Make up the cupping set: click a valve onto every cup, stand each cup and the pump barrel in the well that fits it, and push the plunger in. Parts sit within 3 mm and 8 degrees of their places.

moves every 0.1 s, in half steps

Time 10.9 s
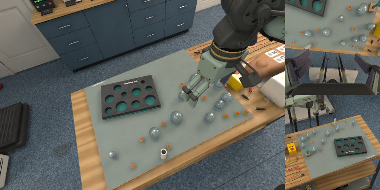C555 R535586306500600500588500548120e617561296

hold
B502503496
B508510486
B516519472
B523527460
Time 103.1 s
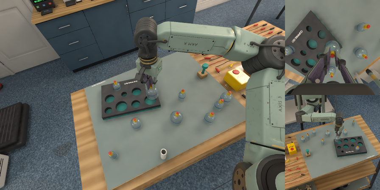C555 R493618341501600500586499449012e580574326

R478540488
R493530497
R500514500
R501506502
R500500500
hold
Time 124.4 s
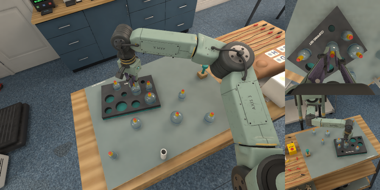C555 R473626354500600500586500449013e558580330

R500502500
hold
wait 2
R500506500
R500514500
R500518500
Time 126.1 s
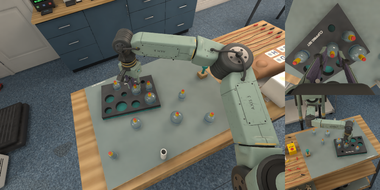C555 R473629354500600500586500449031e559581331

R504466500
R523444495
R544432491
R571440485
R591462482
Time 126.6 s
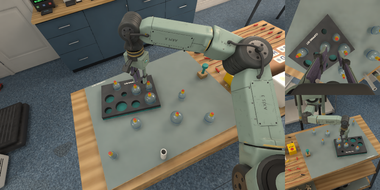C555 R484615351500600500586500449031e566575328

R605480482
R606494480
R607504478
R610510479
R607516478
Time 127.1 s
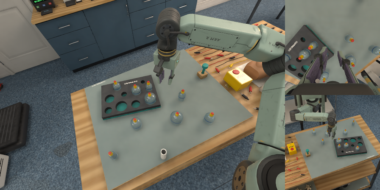C555 R513615346500600501586501449031e594575321

R606524480
R589534483
R568542487e563522469
R538540492
R515530497
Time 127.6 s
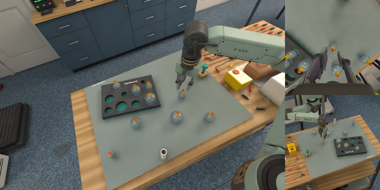C555 R530623342500600500586500449031e614580313

R503516501
R500508500500500500500
hold
hold
hold
R500510500
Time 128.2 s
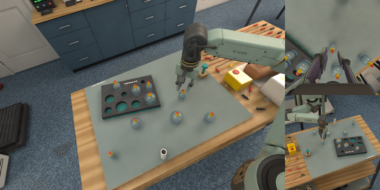C555 R531625342500600500586500449031e614582313

R500520500
R501526502
R500526500
R500520500
R500512500
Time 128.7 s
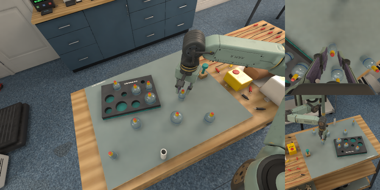C555 R531631342500600500586500449031e615584314

R500506500
hold
hold
R500500500500500500469
hold
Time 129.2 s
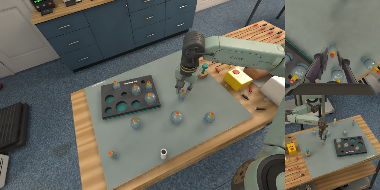C555 R531632342500600500586500449026e615585314

hold
hold
hold
hold
hold
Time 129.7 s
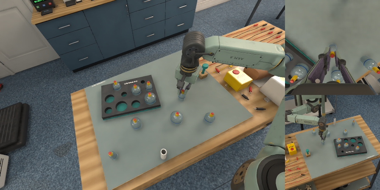C555 R531632342500600500586500449013e615585314

hold
R500492500
R499478498
R492454498
R479432497
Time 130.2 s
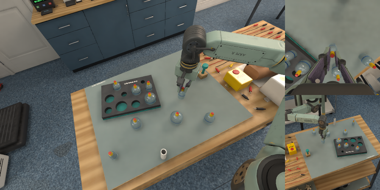C555 R529625342500600500586500449012e614582313

R461422494
R440430491
R423444488
R409458485
R401470483
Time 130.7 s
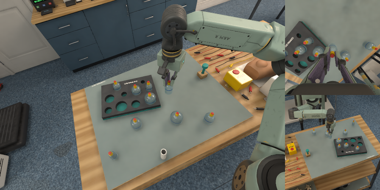C555 R510609339500600500586499449012e598572318

R397480483
R397490483e406494527
R399498484e405512530
R399502484e405510523
R397506483
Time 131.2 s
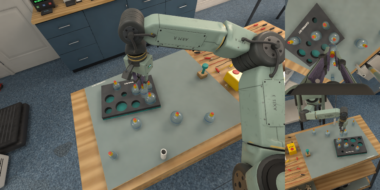C555 R483607335501600499586499449012e571570325

R397506483
R397510483
R399514484
R399516484
R397522483
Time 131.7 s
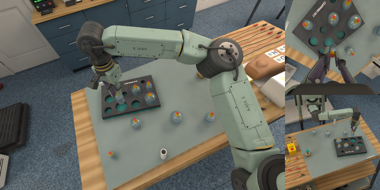C555 R454610330501600499586499449012e544571324

R403530486
R419538488
R436550489
R461548494
R483540499
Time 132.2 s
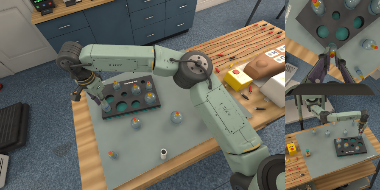C555 R437621327501600500586500449012e526577321

R497522502
R501510502
hold
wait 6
R502502499
R502504499
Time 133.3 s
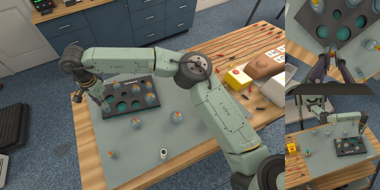C555 R437624327500600500586500449012e526578322

R501506502
R501508502
R500510500
R500510500
R500508500
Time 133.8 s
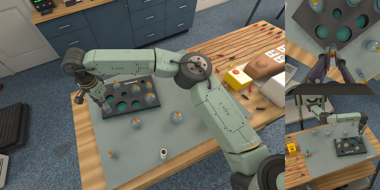C555 R437626327500600500586500449012e526579322

R500506500
hold
hold
hold
R500506500
R500514500
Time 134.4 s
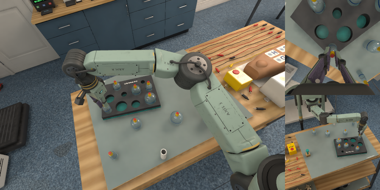C555 R437627327500600500586500449012e527580323

R500516500
R500514500
R500510500
R501506502500500500518
hold
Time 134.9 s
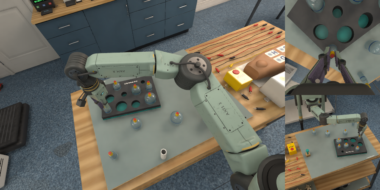C555 R438630327500600500586500449014e527581323

hold
hold
R499500498
hold
R500498500
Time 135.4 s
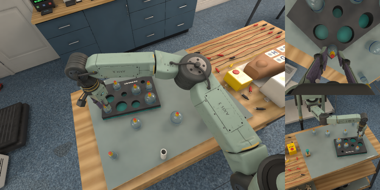C555 R437630327500600500586500449031e527581323

R500484500
R501468497
R505446482
R508432464
R515440438
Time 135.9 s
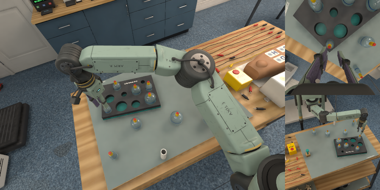C555 R439618322500600500586500449031e527576321

R520458416
R523478407
R526492400e509492499
R525504398e500508504
R523510399e497506502
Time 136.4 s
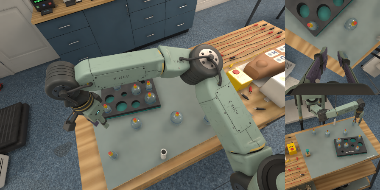C555 R445614296500600501586501449031e530572320

R525516398
R525522403
R521534418e482526505
R513542442e478542510
R507538470e487532509
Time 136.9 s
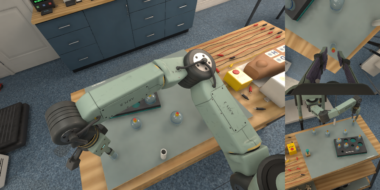C555 R450622275500600501586500449031e527576321

R502528489
R501516497
hold
hold
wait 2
R500510500
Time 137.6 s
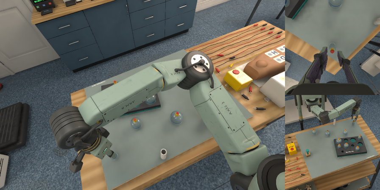C555 R450625275500600500586500449031e526578322

R498520501
R498526501
R499526498
R499520498
R500512500
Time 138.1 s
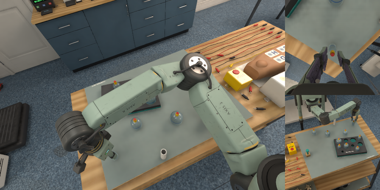C555 R450631274500600500586500449031e526580322

hold
hold
R500500500500500500469
hold
hold
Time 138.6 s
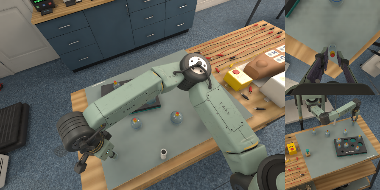C555 R450631275500600500586500449022e526581323

hold
hold
hold
hold
hold
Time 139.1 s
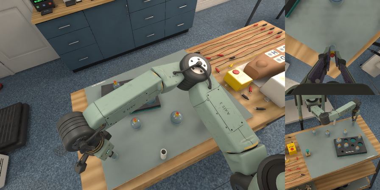C555 R450632275500600500586500449013e526581323

R500498500
R501486502
R501472509
R502460529
R503454553
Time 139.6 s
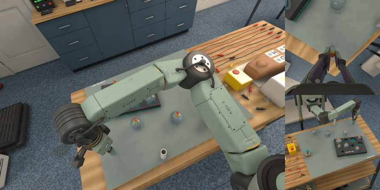C555 R450625279500600500586500449013e528579322

R505458578
R507468588
R508476597
R506480598
R506484598
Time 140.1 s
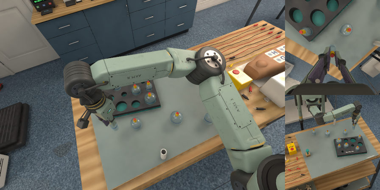C555 R452617304500600499586500449013e536578326

R506486598
R507490600
R507492600
R507496600
R507498600
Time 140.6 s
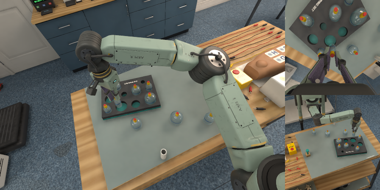C555 R454615331500600499586499449013e540580328

R506506598
R505514592
R504526573
R504534550
R502534525
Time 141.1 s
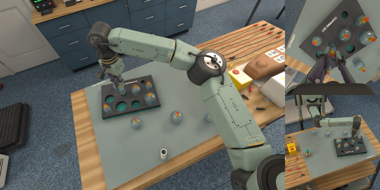C555 R456621350500600500586500449013e540584329

R499526510
R498514501
hold
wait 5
R502500499
R502502499
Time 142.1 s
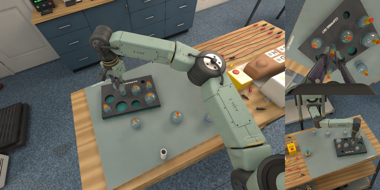C555 R456623351500600500586500449013e540585329

R502504499
R499506498
R499506498
R500508500
R500508500
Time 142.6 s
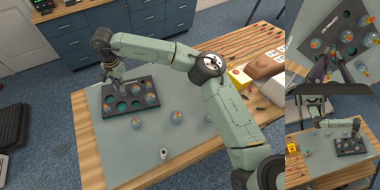C555 R456625351500600500586500449013e541586330

R500508500
hold
R501502502
hold
hold
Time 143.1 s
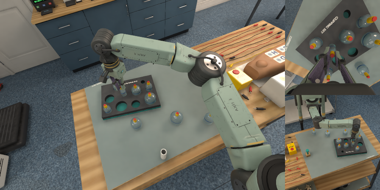C555 R456626351500600500586500449013e541587330

R500508500
R500514500
R500516500
R500514500
R500510500
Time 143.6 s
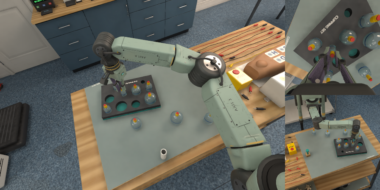C555 R456629351500600500586500449013e542588330

R500506500500500500518
hold
hold
hold
hold
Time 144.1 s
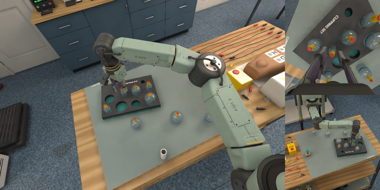C555 R456630351500600500586500449031e542588331

hold
R500498500
R500484500
R503466498
R521448491
R540442484
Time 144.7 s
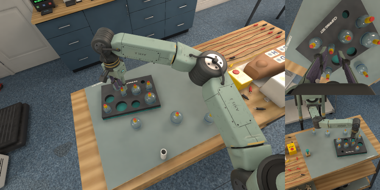C555 R458623350500600500586500449031e543585330

R566456474
R587478465
R601488461
R606492458
R604492459
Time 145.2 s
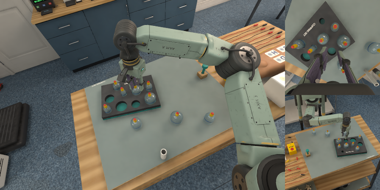C555 R481616341499600501586501449031e567582331

R603494460e606482480
R602494458e605478471
R605494456
R604494459
R603494460
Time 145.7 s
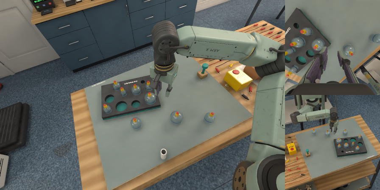C555 R508614330499600501586501449031e595580324

R604496459e600498448
R604498459e601488432
R606500458e598502430
R604504459e595508422
R603512460e596504405
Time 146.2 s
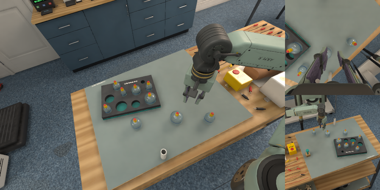C555 R536614319499600501586501449031e622580306

R600520459e589498390
R583532466e571512407
R559542477e551514427
R533540488e530500447
R513530494e512492471
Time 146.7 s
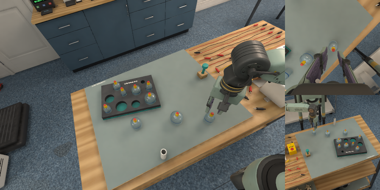C555 R555623311500600500586500449031e639582283

R503518498
hold
hold
hold
hold
R498510501
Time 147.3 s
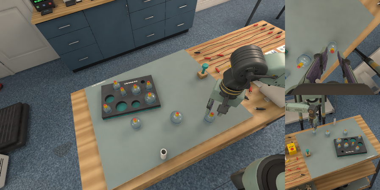C555 R555625311500600500586500449031e639582282

R498520501
R500526500
R499526498
R500520500
R500512500
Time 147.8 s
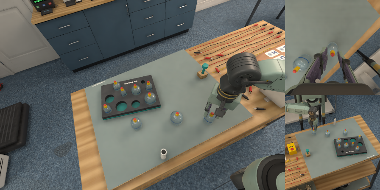C555 R555631311500600500586500449031e640584283

hold
hold
R500500500500500500469
hold
hold
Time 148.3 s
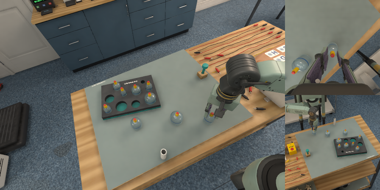C555 R555632311500600500586500449024e640585283

hold
hold
hold
hold
hold
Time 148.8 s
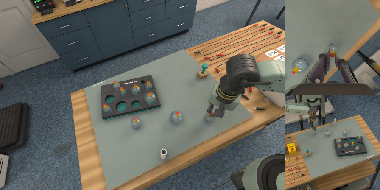C555 R555632311500600500586500449013e640585283

R500498500
R500484500
R496464500
R478442507
R457426514
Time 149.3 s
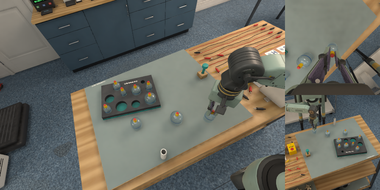C555 R553624311500600500586500449012e638581284

R434428519e441432545
R418442524e429436555
R406456527e419466581
R401466528e412482585
R395472529e404496588
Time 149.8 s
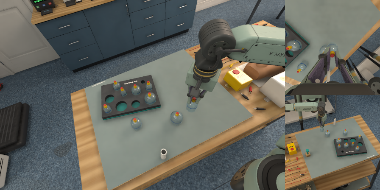C555 R531609318501600499586499449012e617568303

R397478528e404498576
R396482531e399508572
R396488531e399504558
R395494529e398494542
R395498529
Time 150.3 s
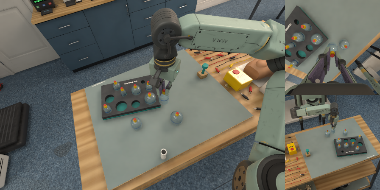C555 R503605326501600499586499449012e590568320

R394504530
R396514531e400526533
R404532528e407540533
R415552526
R441564519
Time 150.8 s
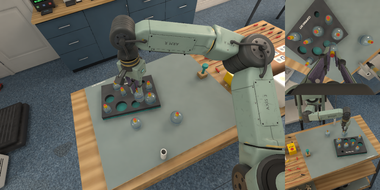C555 R477611333501600499586499449012e564573327

R464570511
R485558507
R497536502
R500518500
hold
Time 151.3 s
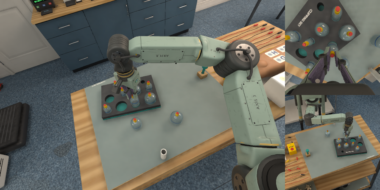C555 R472623334500600500586500449012e561578330

hold
hold
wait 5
R500504500
R500506500
R501508502
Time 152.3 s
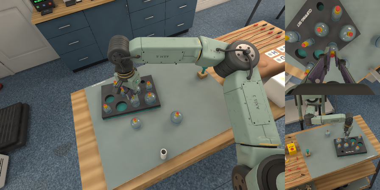C555 R472624334500600500586500449012e561579330

R501508502
R500508500
R497508499
R498506501
R500502500
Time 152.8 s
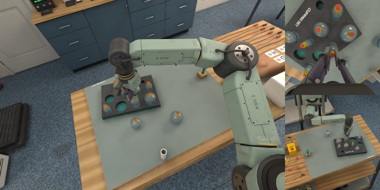C555 R472626335500600500586500449012e561580330

hold
hold
R500506500
R500514500
R500516500
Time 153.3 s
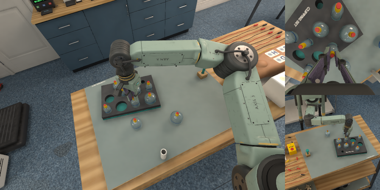C555 R472628335500600500586500449012e561580330

R500514500
R500510500
R500506500500500500518
hold
R500502500
